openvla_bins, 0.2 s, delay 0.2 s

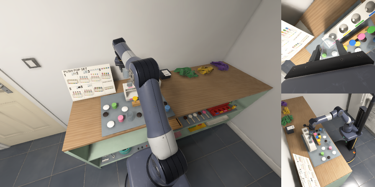R -121 -181 773, 2 48 88, 99 8 -7, 51. Base. Head -17 46. Camera 743, 0 -70 -72

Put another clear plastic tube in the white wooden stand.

154 133 146 128 110 110 109 128 128 128 128 128
